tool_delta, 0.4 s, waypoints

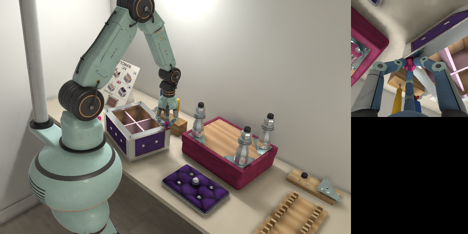R 6 750 1204, 0 100 -1, -85 0 52, 19, tips 0 -16 146, 16 9 146, -16 9 146. Base. Camera 903, 3 51 86, 100 -6 0

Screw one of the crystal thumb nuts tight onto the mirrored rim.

R500500507500500500485t500511494i483492491m517492491
